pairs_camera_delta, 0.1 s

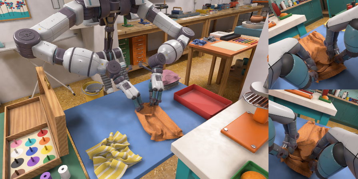R 24 97 931, 34 80 50, 43 34 -84, 0, tips 23 54 149, 30 72 153, 6 70 152. L 103 73 963, -18 92 34, -24 -38 89, 0, tips 23 -53 150, 29 -71 154, 6 -67 151. Base. Camera 585, -5 -86 -51

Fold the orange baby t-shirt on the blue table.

R: position x=+1 y=+4 z=-2 rotation rx=+0.2 ry=+0.0 rz=+0.0 thumb thumb_x=+2 thumb_y=+21 thumb_z=-10 index index_x=-1 index_y=-19 index_z=-8 middle middle_x=+0 middle_y=-7 middle_z=-3 | L: position x=+1 y=+4 z=-1 rotation rx=+0.1 ry=+0.0 rz=+0.1 thumb thumb_x=+2 thumb_y=-24 thumb_z=-11 index index_x=+0 index_y=+21 index_z=-9 middle middle_x=+0 middle_y=+5 middle_z=-2 | base forward=+0 left=+0 turn_left=+0.0
